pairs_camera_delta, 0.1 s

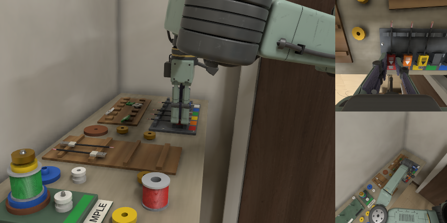R 34 9 743, -5 95 31, 15 -30 94, 20. Base. Camera 276, 4 -95 -30

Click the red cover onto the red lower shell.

position x=+0 y=+2 z=+1 rotation rx=-0.1 ry=+0.1 rz=-0.2 grip=-9 | base forward=+0 left=+0 turn_left=+0.0
